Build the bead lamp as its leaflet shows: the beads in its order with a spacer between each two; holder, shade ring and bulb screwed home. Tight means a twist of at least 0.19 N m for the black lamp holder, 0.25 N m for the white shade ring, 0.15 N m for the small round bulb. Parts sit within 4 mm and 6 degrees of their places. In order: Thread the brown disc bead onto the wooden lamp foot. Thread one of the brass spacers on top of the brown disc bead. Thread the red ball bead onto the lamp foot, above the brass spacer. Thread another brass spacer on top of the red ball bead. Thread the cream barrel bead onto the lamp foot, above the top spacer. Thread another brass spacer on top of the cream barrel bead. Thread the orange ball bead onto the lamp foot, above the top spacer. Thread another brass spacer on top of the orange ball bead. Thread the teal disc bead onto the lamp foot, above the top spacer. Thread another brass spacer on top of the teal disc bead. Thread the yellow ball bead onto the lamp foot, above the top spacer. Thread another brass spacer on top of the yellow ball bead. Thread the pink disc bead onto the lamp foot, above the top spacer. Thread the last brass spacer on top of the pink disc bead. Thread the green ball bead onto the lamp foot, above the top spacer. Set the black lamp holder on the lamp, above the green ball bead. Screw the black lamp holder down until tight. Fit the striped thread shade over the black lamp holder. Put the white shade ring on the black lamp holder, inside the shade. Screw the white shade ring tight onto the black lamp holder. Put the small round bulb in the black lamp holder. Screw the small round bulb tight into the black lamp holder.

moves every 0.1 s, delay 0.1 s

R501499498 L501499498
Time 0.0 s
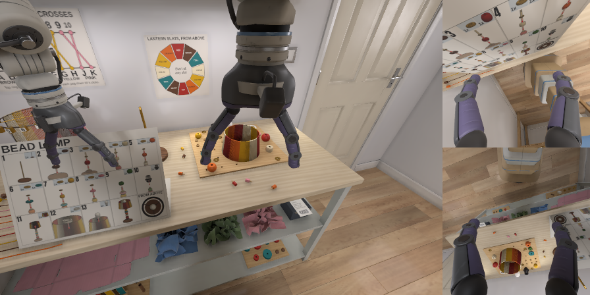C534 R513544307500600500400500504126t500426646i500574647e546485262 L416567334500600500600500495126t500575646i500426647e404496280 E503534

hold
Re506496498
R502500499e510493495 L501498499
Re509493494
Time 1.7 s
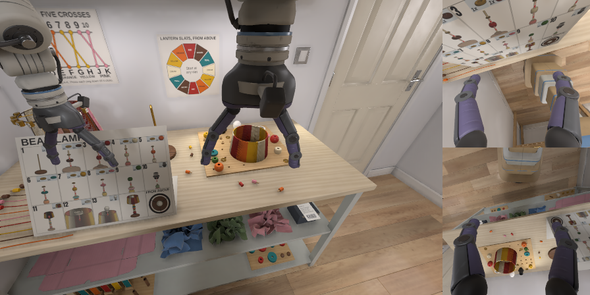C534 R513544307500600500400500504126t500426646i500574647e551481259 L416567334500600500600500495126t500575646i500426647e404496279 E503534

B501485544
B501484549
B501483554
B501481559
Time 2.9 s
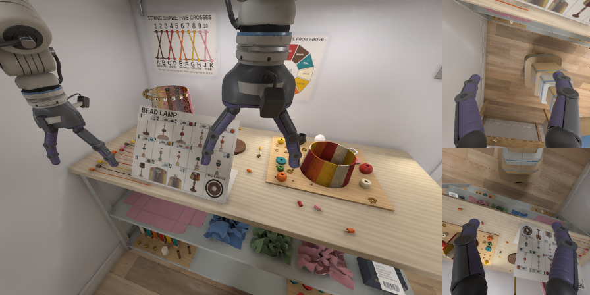C534 R513544307500600500400500504126t500426646i500574647e551481260 L416567334500600500600500495126t500575646i500426647e404496277 E503534

B503473584
B503472587
B503471588
B502471588
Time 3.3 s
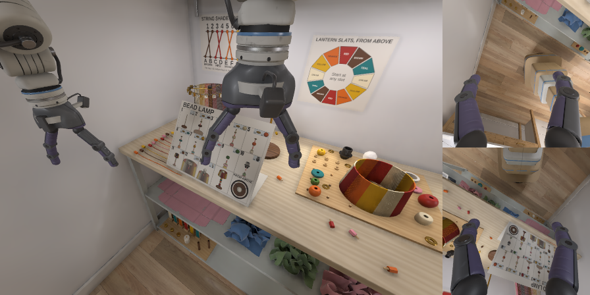C534 R513544307500600500400500504126t500426646i500574647e550481259 L416567334500600500600500495126t500575646i500426647e404496281 E503534

B502472587
B503472586
B503473584
B503473584
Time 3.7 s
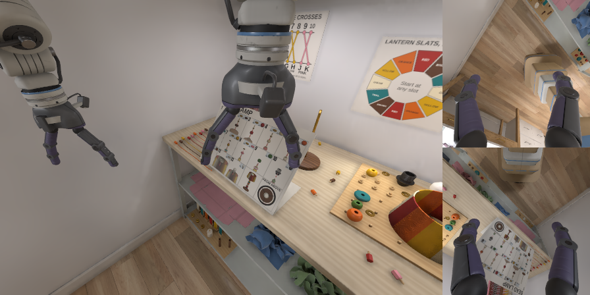C534 R513544307500600500400500504126t500426646i500574647e550481259 L416567334500600500600500495126t500575646i500426647e404496281 E503534

B503474580
B502474580
B502475577
B502475576
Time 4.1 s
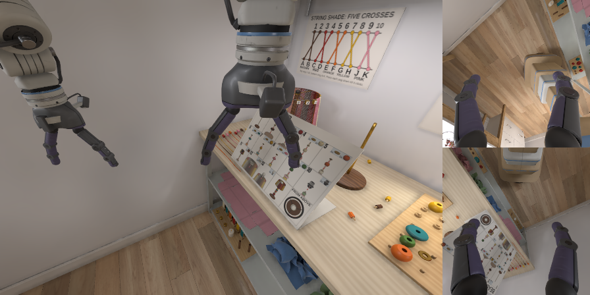C534 R513544307500600500400500504126t500426646i500574647e550481259 L416567334500600500600500495126t500575646i500426647e404496280 E503534

B502477570
B502478568
B502479565
B501480560
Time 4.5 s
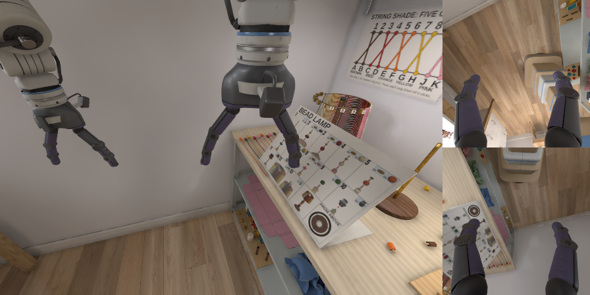C534 R513544307500600500400500504126t500426646i500574647e550481259 L415567334500600500600500495126t500575646i500426647e404496281 E503534

B501481556
B501483551
B501485546
B501487540
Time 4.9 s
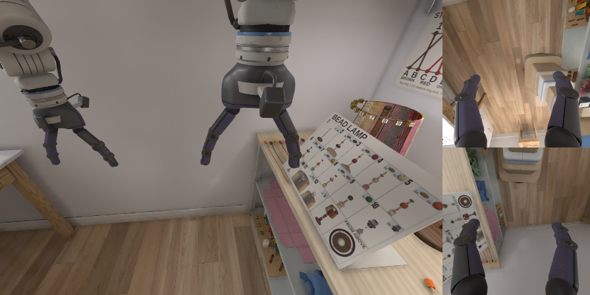C534 R513544307500600500400500504126t500426646i500574647e550481259 L415567334500600500600500495126t500575646i500426647e404496281 E503534

B501489535
B501490531
B500492525
B500494518
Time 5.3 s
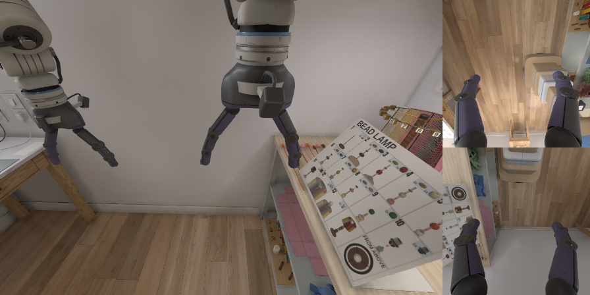C534 R513544307500600500400500504126t500426646i500574647e550481259 L415567334500600500600500495126t500575646i500426647e404496280 E503534

B500496512
B500497508
hold
hold
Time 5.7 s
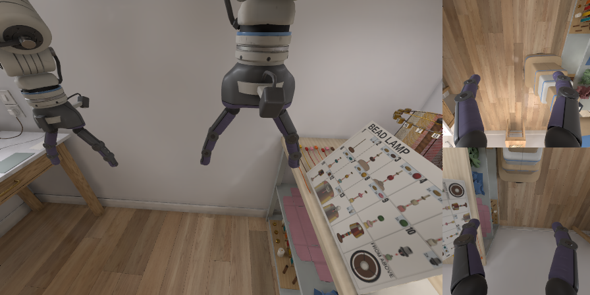C534 R513544307500600500400500504126t500426646i500574647e550481259 L415567334500600500600500495126t500575646i500426647e404496281 E503534

hold
E499500
E487500
E462499
E429498
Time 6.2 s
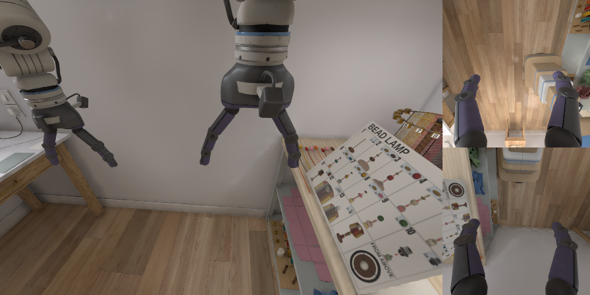C534 R512544307500600500400500504126t500426646i500574647e550481259 L415567333500600500600500496126t500575646i500426647e404496280 E503534

E396498
E370497
E353497
E348497
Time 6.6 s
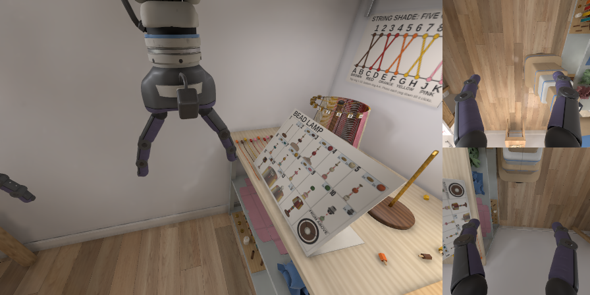C534 R482544305500600500406500466126t500426646i500574647e535481275 L382567293500600500594500534126t500575646i500426647e391496240 E481534

E355497
E372497
E399498
E434498
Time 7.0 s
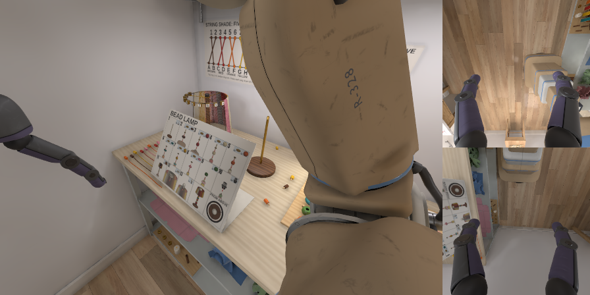C533 R440544279500600500444500417126t500426646i500574647e501482286 L366567210500600500556500583126t500575646i500426647e406496172 E444533

hold
hold
hold
hold
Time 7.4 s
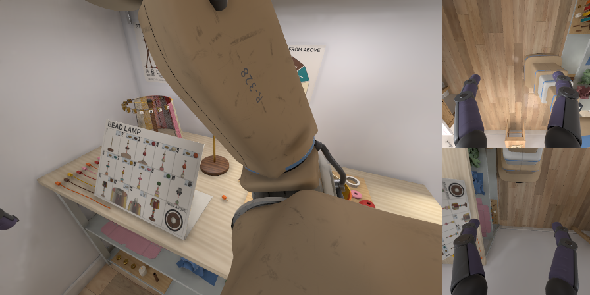C532 R430545264500600500464500407126t500426646i500574647e488482284 L374567180500600500536500593126t500575646i500426647e420496152 E432533

hold
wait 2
E500491
E500471
E500450
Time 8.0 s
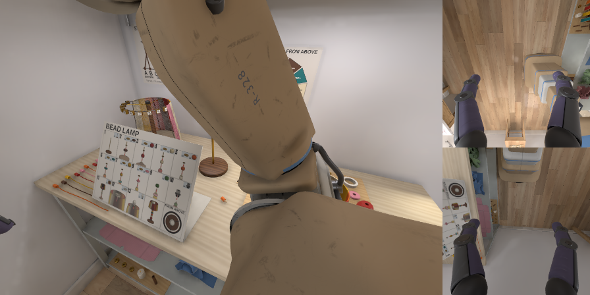C531 R430545263500600500465500406126t500426646i500574647e488482284 L374568179500600500536500593126t500575646i500426647e421497152 E431532

E500444
E500459
hold
hold
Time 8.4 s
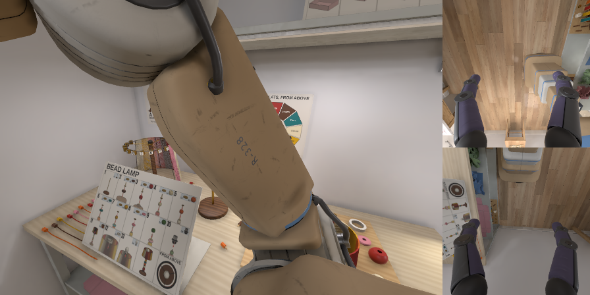C520 R430550262500600500465500406126t500426646i500574647e488487283 L374572178500600500536500593126t500575646i500426647e421502151 E431520

hold
hold
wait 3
R502499501499499500500
R504499500498498499500
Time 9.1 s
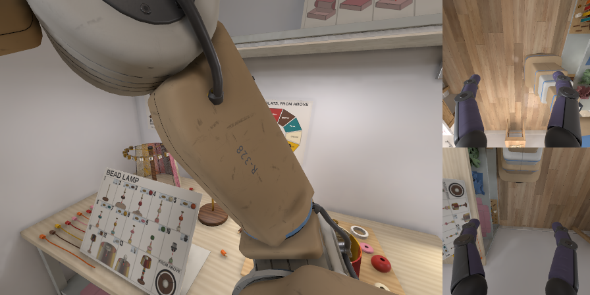C519 R430550262500600500465500406126t500426646i500574647e488487283 L374573178500600500536500593126t500575646i500426647e421502150 E431519

R506499499495496498500
R508499499492493497500
R510499499489490496500
R512497499487489496500
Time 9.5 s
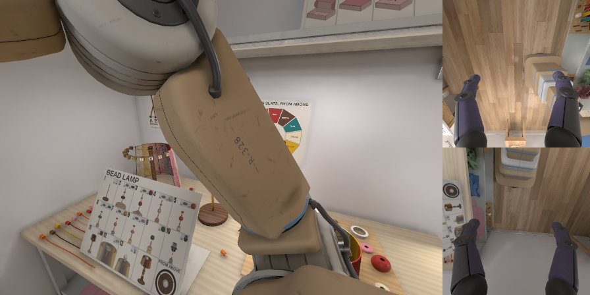C519 R432550261504600491473493404126t500426646i500574647e487487287 L374573178500600500536500593126t500575646i500426647e421502151 E431519

R514495499485487496500e493506532
R516492500481485497500e493509539
R517490503479483499500e495512545
R517487506477482501500e498515548
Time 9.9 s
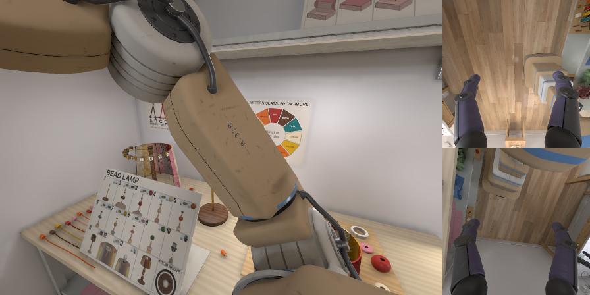C519 R438547260513594469492470405126t500426646i500574647e485489302 L374573178500600500536500593126t500575646i500426647e421502150 E431519

R518484510476482503500e501518550
R519481515475483506500e504523553
R519479521473483509500e509529556
R519479528473484513500e515534555
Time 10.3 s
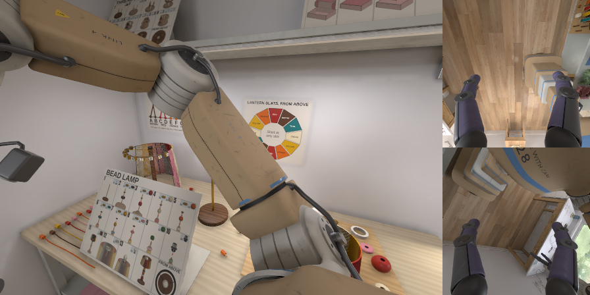C519 R445540264518579442518439423126t500426646i500574647e486497324 L374573178500600500536500593126t500575646i500426647e421502150 E431519

R520480534473486517500e521538553
R522482539475489520500e528541550
R524485543477493522500e535543545
R525489546480496525500e541543538
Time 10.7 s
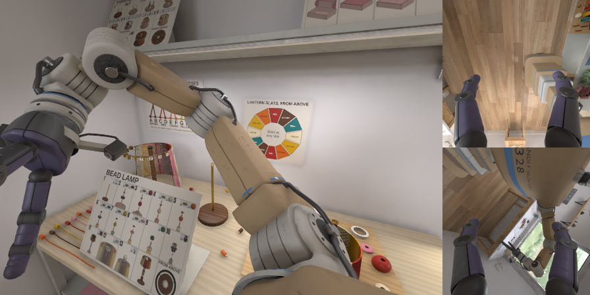C519 R453532279513556418549425456126t500426646i500574647e496513348 L374573178500600500536500593126t500575646i500426647e421502150 E431519

R527493546484499526500e546540529
R529497545489502527500e552537523
R532501543493505527500e557534515
R534504539498508527500e559531507
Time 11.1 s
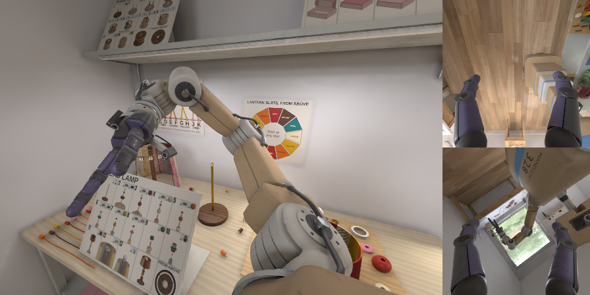C519 R462529297496540408573439470126t500426646i500574647e517531362 L374573178500600500536500593126t500575646i500426647e421502149 E431519

R535507535502509525500e560524499
R535509530507510523500
R535509524511511520500
R533509518514511516500e551505482
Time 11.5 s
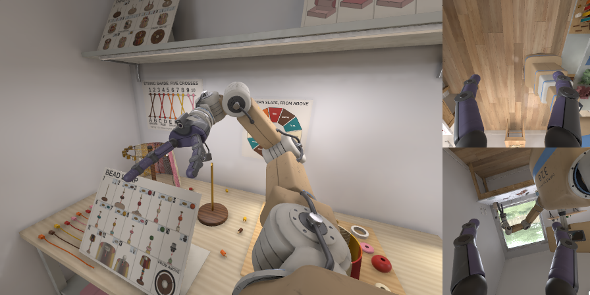C519 R477532315466535413586475456126t500426646i500574647e544542362 L374572178500600500536500593126t500575646i500426647e420502150 E431519

R531509514516510514500e551498476
R528508509518509510500e545492474
R526507506518508507500e537492475
R524507505518507505500e533489473
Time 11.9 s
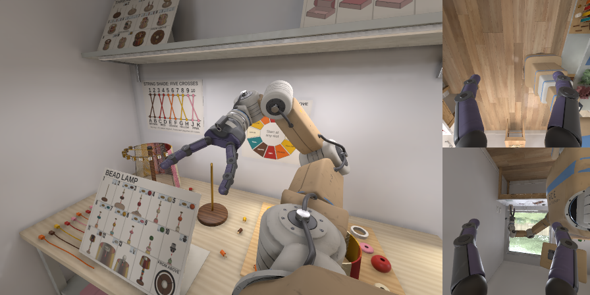C519 R488536321447543427581501442126t500426646i500574647e567543352 L374573178500600500536500593126t500575646i500426647e420502150 E431519

R521506503518506503500e527487474
R518505501516504501500e522486476
R514504500514503500500e516488480
R511502500512502500500e513489482
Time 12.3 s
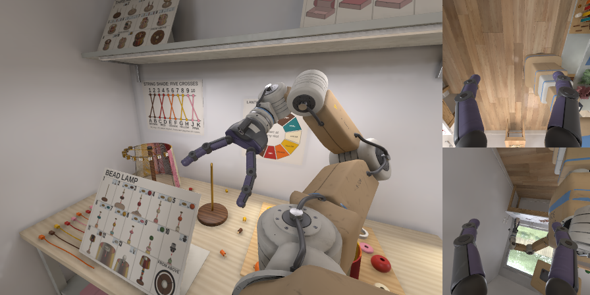C519 R497540324438557446575521437126t500426646i500574647e579539340 L373573178500600500536500593126t500575646i500426647e420502150 E431519

R509501500509502499500
R507501499506501499500
hold
R502499499501500500500
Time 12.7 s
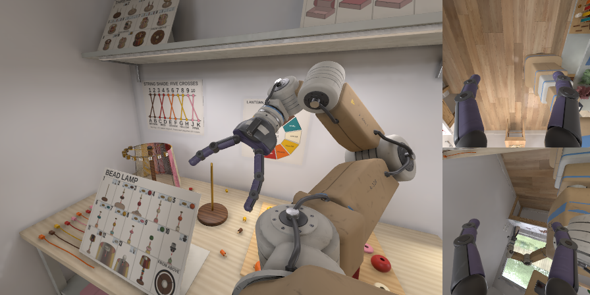C519 R500541325437564456573530439126t500426646i500574647e584535334 L373573178500600500536500593126t500575646i500426647e420502150 E431519

hold
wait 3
R501498498
R501497497
hold
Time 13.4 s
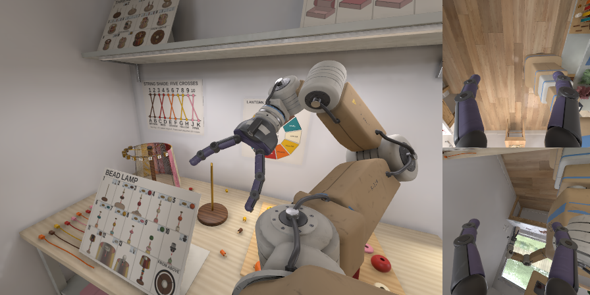C519 R501541325437564456573530439126t500426646i500574647e584534333 L373573178500600500536500593126t500575646i500426647e420502150 E431519

hold
hold
R500499501499501500500
R499499508496504499500
R497501521491508497500e499491499
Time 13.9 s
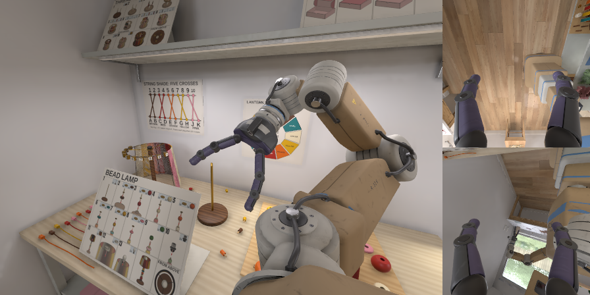C519 R500541325437564456572529438126t500426646i500574647e584534334 L373573178500600500536500593126t500575646i500426647e420502150 E431519

R496506537486515495500e498486498
R499515554482522492500e496483499
R508529568481529488500e494480499
R525546579482536483500e492477498
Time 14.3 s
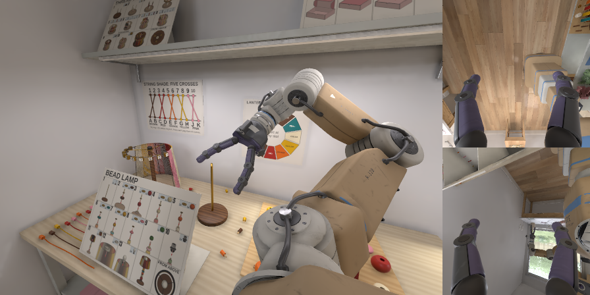C519 R499546344432560458556506417126t500426646i500574647e583529333 L373573178500600500536500593126t500575646i500426647e420502150 E431519

R551559581484541478500e491477498
R580565575488544472500e489476498
R608561561492544466500
R625545539496541464500
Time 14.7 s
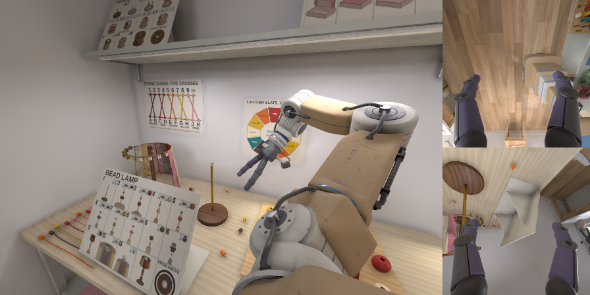C519 R524572378437576483496476403126t500426646i500574647e578519333 L374573178500600500536500593126t500575646i500426647e420502150 E431519

R632525520499537462500
R620504503500529465500
R600490494500522470500
R571486492500515477500
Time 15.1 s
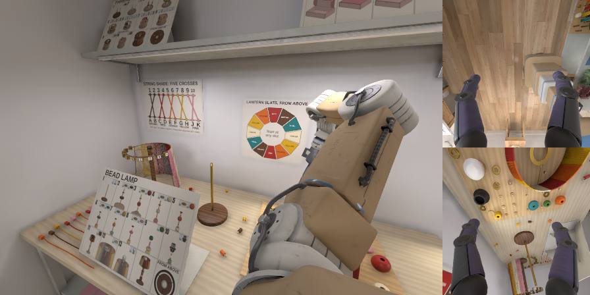C519 R577581386478597503441489420126t500425646i500574647e573510332 L373573178500600500536500593126t500575646i500426647e420502150 E431519

R539489494501508486500
R516494497
R504497498500501498500
hold
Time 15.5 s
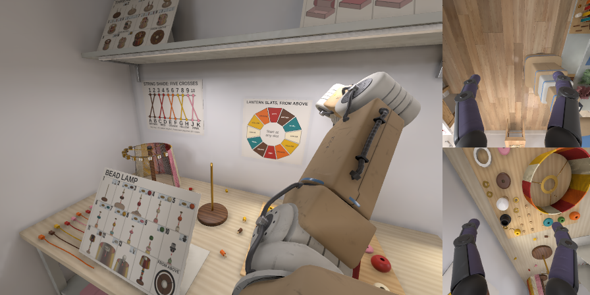C519 R592578385494600505432500426126t500426646i500574647e571507331 L373573178500600500536500593126t500575646i500426647e420502150 E431519

R500499499
hold
hold
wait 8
R507504498t500502500i500498500
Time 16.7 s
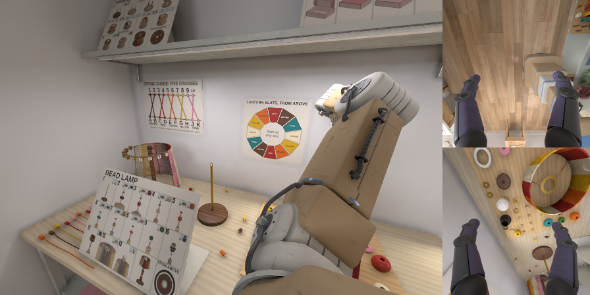C519 R592578385495600505432500427126t500426646i500574647e571507331 L373573178500600500536500593126t500575646i500426647e420502150 E431519

R515509498501500501500t500512500i500488500
R528514498502499502500t500512500
R539517498503497502500t500510500i500489500
R543520500503497503500t500507499i500490499
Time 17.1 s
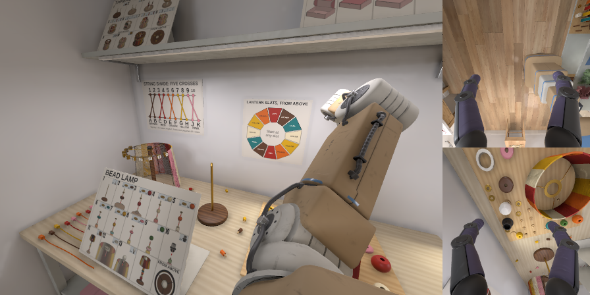C519 R599582384493600506433500426112t500435646i500564647e573510333 L373573178500600500536500593126t500575646i500426647e420502150 E431519

R542523502504497503500t500506500i500489500
R536530503505496503500t500506500i500489500
R527537503505496504500t500506500i500488499
R512542503505495505500t500507500i500489495
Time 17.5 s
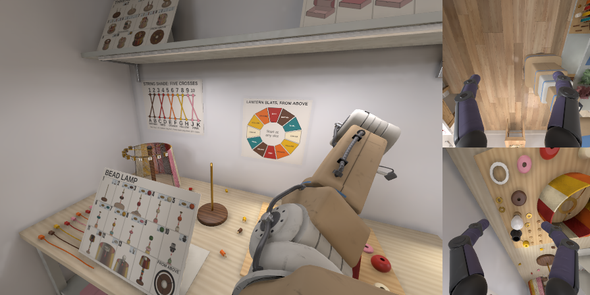C519 R615593385487599510437499423092t500444646i500552647e576526339 L373573178500600500536500593126t500575646i500426647e420502150 E431519

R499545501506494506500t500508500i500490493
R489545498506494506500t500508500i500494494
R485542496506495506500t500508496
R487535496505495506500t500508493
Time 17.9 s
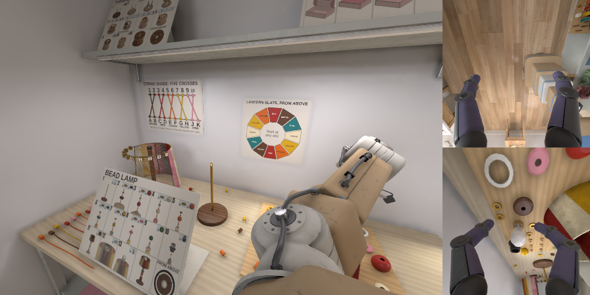C519 R616613386476596516443499418069t500453646i500539641e582538336 L373573178500600500536500593126t500575646i500426647e419502150 E431519

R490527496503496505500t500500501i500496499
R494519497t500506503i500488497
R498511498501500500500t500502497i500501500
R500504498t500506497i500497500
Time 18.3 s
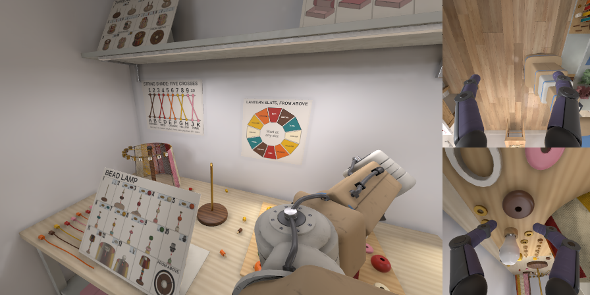C519 R611625385468593519448499415062t500458644i500536639e585545334 L373573178500600500536500593126t500575646i500426647e419502150 E431519

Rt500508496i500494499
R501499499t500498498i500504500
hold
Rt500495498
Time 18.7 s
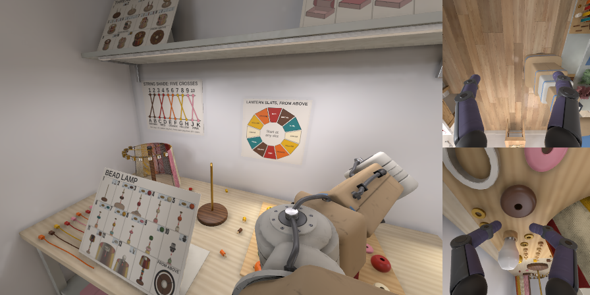C519 R611627385469593519448500415047t500466641i500530638e585545333 L373573178500600500536500593126t500575646i500426647e419502150 E431519

R500497499
R500491499
R502484497
R509479492500502500500
